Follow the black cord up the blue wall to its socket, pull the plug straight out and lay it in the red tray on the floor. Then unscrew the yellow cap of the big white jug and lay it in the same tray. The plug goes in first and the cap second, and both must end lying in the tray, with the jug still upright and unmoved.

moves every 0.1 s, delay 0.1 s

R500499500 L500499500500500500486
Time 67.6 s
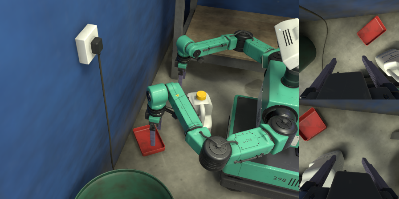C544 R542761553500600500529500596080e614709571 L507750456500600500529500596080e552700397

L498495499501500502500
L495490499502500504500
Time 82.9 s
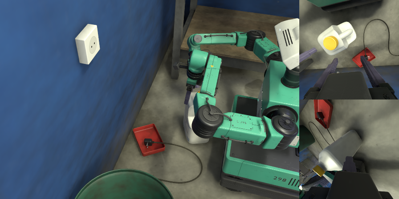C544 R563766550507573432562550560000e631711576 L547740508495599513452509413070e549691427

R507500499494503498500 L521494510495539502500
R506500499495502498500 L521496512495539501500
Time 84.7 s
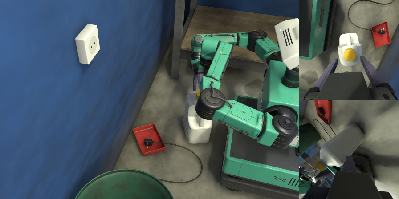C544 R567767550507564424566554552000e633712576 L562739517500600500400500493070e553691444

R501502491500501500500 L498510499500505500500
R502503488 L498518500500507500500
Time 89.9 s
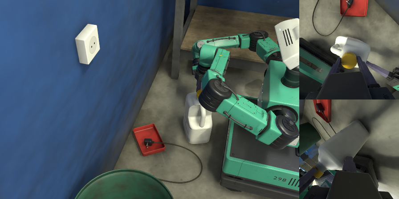C544 R568769540506564424567554551000e635712576 L561748517500600500456500590046e556680443

R501498503 L500493500e503494501
R500496511 L498485500
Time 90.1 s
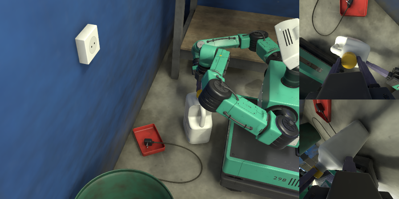C544 R568769540506564424567554551000e635712576 L561748517501600500456500590046e556679443

R498492524 L490473500503500503500
R497489534 L479468500506499506500
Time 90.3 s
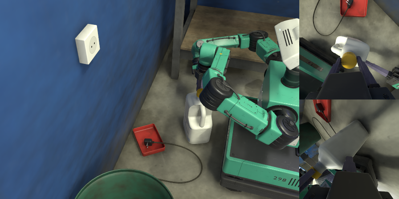C544 R568768544507564423567554551000e634712576 L561744517500600500456500590046e557677442

R496487538 L462483498507497507500
R496489536500500500530 L448506496508495508500
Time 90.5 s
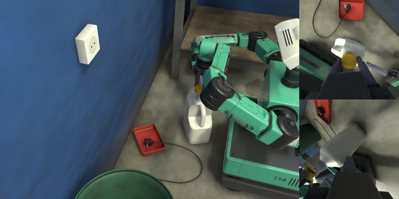C544 R567766552506564423567554551000e632712576 L555737517495600505455493589046e556676438

R497492528 L446526493507495508500
R498494518 L451537492506495507500e490516486
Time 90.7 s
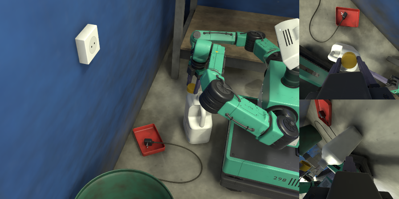C544 R566764559506564423567554550000e629712576 L543741516490599511452486587046e554679435

R499496508 L456544492505495506500e491519490
R500498502 L458548492505496506500e491523493
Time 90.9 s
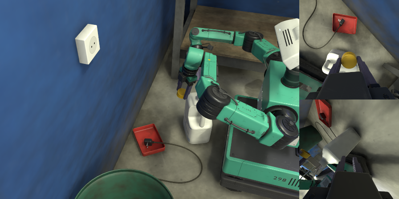C544 R566763562506564423567554551030e627712575 L533749515485598514450481584046e552682433

L460550492505496506500e492526494
L463551492505497505500e494526496
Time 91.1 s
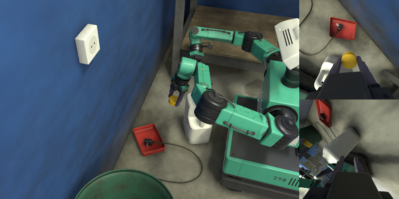C544 R566763563506564423567554551030e627712575 L524760513481597516448476582046e550688432

L464552492505497505500
L466552492505498506500
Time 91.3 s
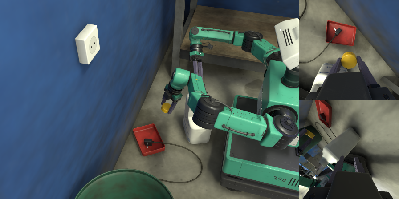C544 R566763563506564423567554551030e627712575 L516771512478596519447472580046e549694432

L470548493505498506500
L475541494505499506500
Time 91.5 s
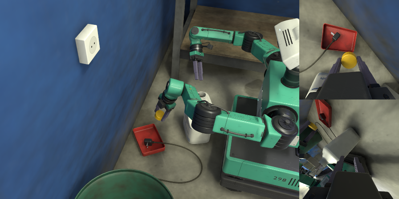C544 R566763563506564423567554551030e627712575 L509782510474594521447468578046e549700432

L482529495504499505500
L490518497503500503500
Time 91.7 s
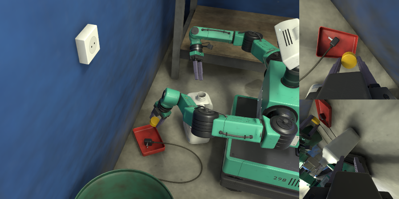C544 R566763563506564423567554551030e627712575 L504790509470592524447463577046e549705431

L495508499
L499503499e500500503
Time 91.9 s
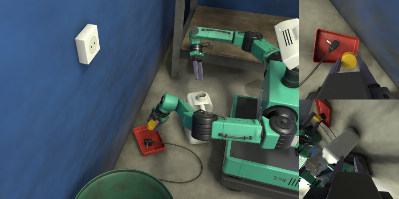C544 R566763563506564423567554551030e627712575 L502793509469592526448461576046e549707431

hold
hold
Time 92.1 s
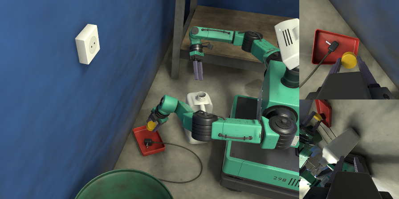C544 R566763563506564423567554551030e627712575 L502793508469591526448461576046e549706432

L500502499501497499500
L500507498501493497500
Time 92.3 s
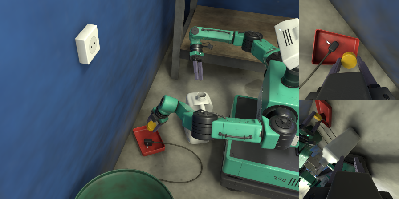C544 R566763563506564423567554551030e627712575 L502793508469591526448461576046e549706432

L501514497502489495500
L502520497502487494500
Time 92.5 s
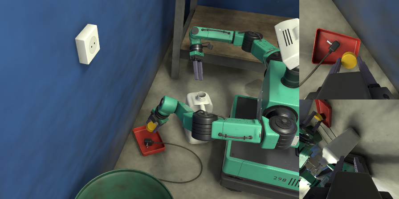C544 R566763563506564423567554551030e627712575 L502796508470592524442462572046e549708433

L502523497502491496500
L501523499501496498500
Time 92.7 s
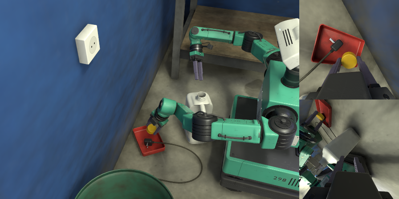C544 R566763563506564423567554551030e627712575 L502800507472593523434464565046e550712434

L500520500
L500515500500499500511
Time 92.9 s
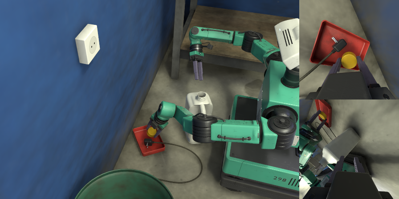C544 R566763563506564423567554551030e627712575 L503806507473593523432464564046e551715436

L500507500
hold
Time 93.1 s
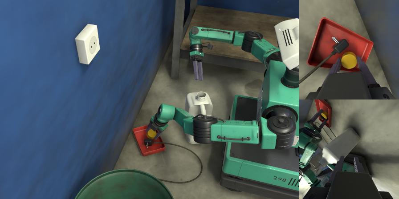C544 R566763563506564423567554551030e627712575 L503809507473594523432465564052e552717437

hold
hold
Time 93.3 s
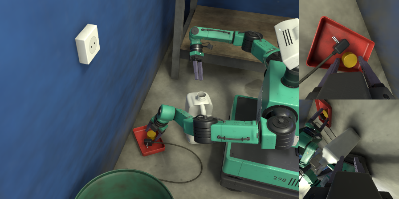C544 R566763563506564423567554551030e627712575 L503809507472593523432464564057e552717437

hold
L500495500
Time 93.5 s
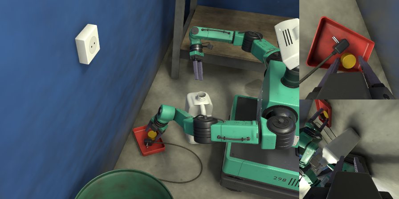C544 R566763563506564423567554551030e627712575 L503809507472593523432464564057e552717437

L500488500
L500478499e495484494
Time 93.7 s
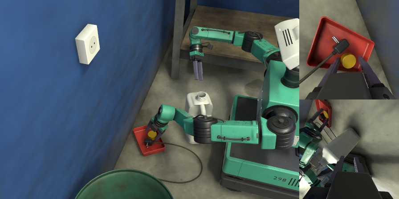C544 R566763563506564423567554551030e627712575 L503807507472593523432464564057e551716436

L501469499500500500523e494479491
L500460499e494475490
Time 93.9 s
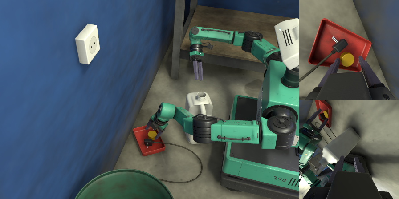C544 R566763563507564423567554551030e627712575 L503802507472593523432464564057e550711434

L500455500e495475490
L501457500e497477490
